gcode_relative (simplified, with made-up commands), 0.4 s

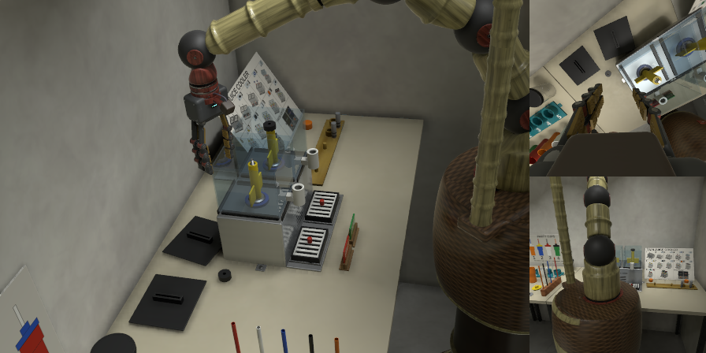R 457 562 354, 0 -1 -100, 15 -99 1, 61. Base. Camera -666 1104 1164, 70 -42 -58, -57 -82 -10

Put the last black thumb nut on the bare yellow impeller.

G91 G1 X-19.3 Y35.2 Z-17.1 A0.1 B-0.5 C22.0 S61.5
